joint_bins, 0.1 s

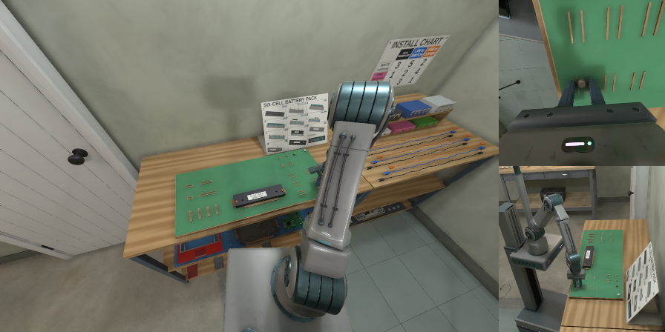R joints 14 36 -16 116 19 30 31, 461 -209 38, 0 0 -100, 97 26 0, 27. Torso joints 551. Base. Camera 2 149 720, 66 -1 -75, -2 -100 0

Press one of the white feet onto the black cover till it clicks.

128 128 128 128 128 128 128 0 128 128 128 128
